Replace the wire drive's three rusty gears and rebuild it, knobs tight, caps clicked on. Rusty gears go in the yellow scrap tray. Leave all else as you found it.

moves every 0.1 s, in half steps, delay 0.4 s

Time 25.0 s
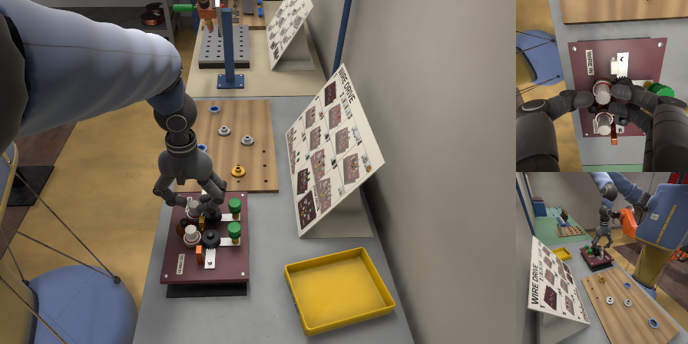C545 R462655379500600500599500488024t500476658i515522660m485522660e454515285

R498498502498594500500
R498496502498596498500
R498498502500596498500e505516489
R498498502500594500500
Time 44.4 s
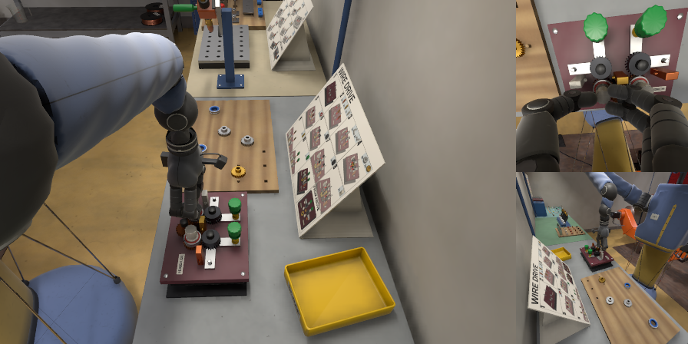C545 R462654380499600500496500400013t500481658i515517660m485516660e456522282

R496498500500408500500
R496498500500410500500e496492498
R498498500500414500500
R498498502500444500500
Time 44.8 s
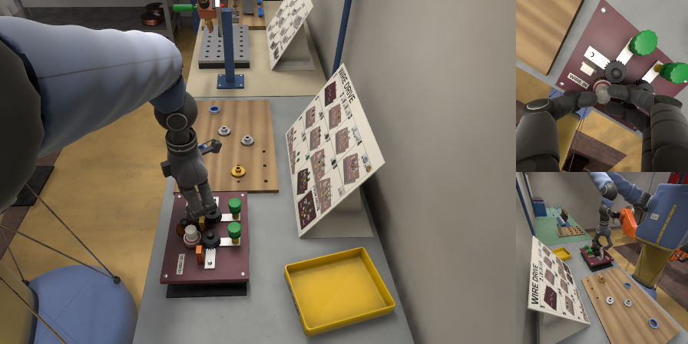C545 R462654380499600500562500421013t500481658i515517660m485516660e455519283

R498498502500478500500
hold
hold
R498482502
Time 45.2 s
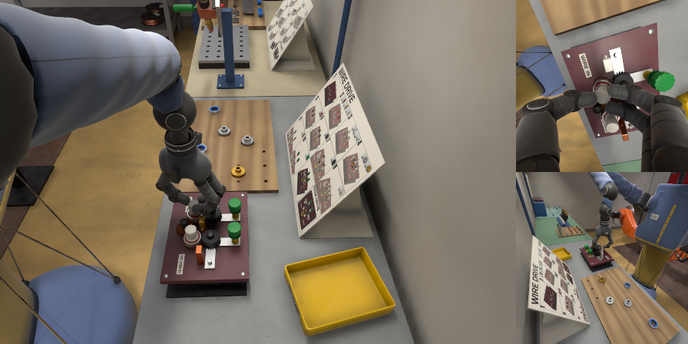C545 R461654379500600499598500478013t500481658i515517660m485516660e455517284

R496464502500506500500e487484487
R493452511500524500500t500509496i500492497e485478492
R490448521500546500500e492486499
R486460538500564500500i500492496e513518507
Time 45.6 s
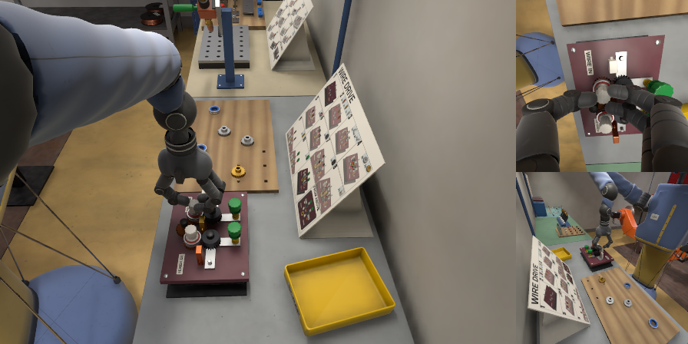C545 R461654379500600499599500488013t500481658i515517660m485516660e455517284

R481476550500576500500t500510495i500491496m500490495e525526523
R480488559500580500500e525512544
R477492561500580500500e522504552
R475496561500580500500i500491495e522506552
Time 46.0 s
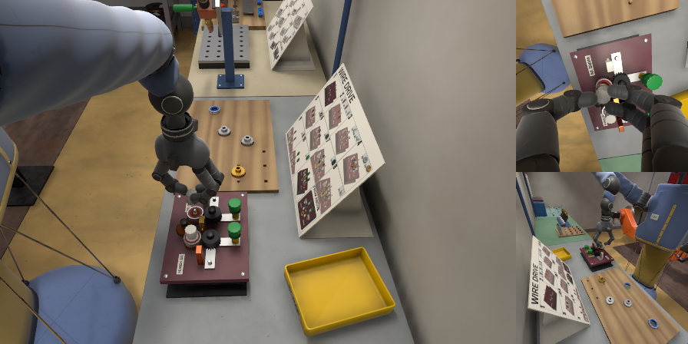C545 R461645381500600500595500470013t500481658i515517660m485516660e452513283

R475498561500580500500e522510552
R476502559500580500500e520510554
R478504559500580500500t500509496i500492496m500491495e520514552
R478514559500582500500e524522552
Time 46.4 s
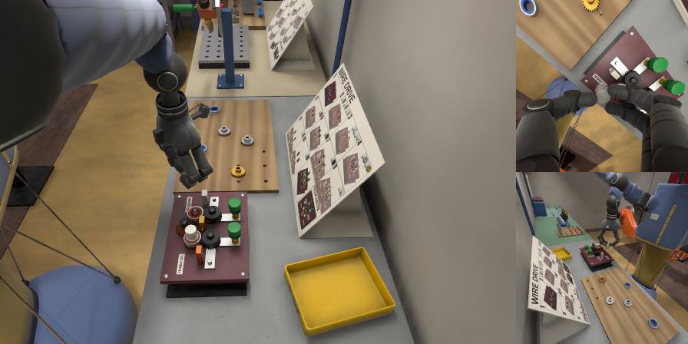C545 R457642393500600500562500422013t500482658i515517661m485516660e457515293

R478524557500582500500e526528551
R481536548500584500500e520520552
R484546540502584500500t500508496e519526544
R487552532502584500500e522542538
